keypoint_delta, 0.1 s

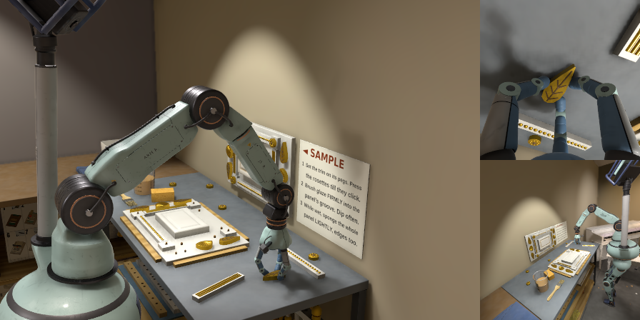R 112 739 1362, -1 100 -1, -56 0 83, 34, tips 0 -27 146, 20 12 146, -21 13 146. Base. Camera 755, 0 27 96, 100 -1 0

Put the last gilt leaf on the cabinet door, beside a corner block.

R497482501491501513508501488t500505499i497497499m505496498
